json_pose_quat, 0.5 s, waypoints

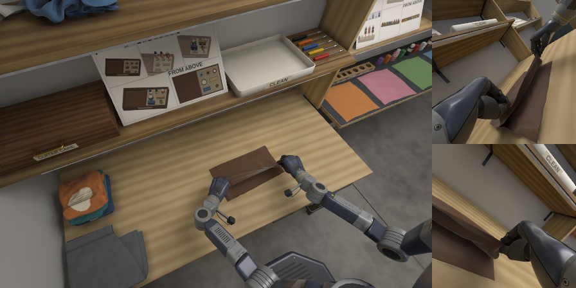R 586 -73 63, 57 -3 -82, 82 -4 57, 0, tips 14 47 124, 23 55 127, 4 50 125, -12 47 122, -28 49 109. L 596 213 63, 37 -43 -82, -53 63 -57, 0, tips 11 -46 123, 21 -47 125, 2 -52 128, -13 -47 121, -28 -49 109. Base. Camera 222 429 1063, 50 -22 -84, -42 -91 -1
{"right": {"position": [0.586, -0.073, 0.063], "rotation": [0.219, 0.691, 0.658, 0.205], "gripper": 0.000, "thumb": [0.014, 0.047, 0.124], "index": [0.023, 0.055, 0.127], "middle": [0.004, 0.050, 0.125], "ring": [-0.012, 0.047, 0.122], "little": [-0.028, 0.049, 0.109]}, "left": {"position": [0.596, 0.213, 0.063], "rotation": [0.105, -0.327, 0.896, -0.281], "gripper": 0.000, "thumb": [0.011, -0.046, 0.123], "index": [0.021, -0.047, 0.125], "middle": [0.002, -0.052, 0.128], "ring": [-0.013, -0.047, 0.121], "little": [-0.028, -0.049, 0.109]}, "base": [0.000, 0.000, 0.000]}

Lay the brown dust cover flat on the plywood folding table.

{"right": {"position": [0.584, -0.073, 0.059], "rotation": [0.219, 0.692, 0.657, 0.205], "thumb": [0.020, 0.083, 0.103], "index": [0.018, 0.028, 0.114], "middle": [0.005, 0.040, 0.120]}, "left": {"position": [0.594, 0.214, 0.060], "rotation": [0.104, -0.327, 0.896, -0.281], "thumb": [0.021, -0.079, 0.103], "index": [0.018, -0.027, 0.115], "middle": [0.005, -0.036, 0.119]}}
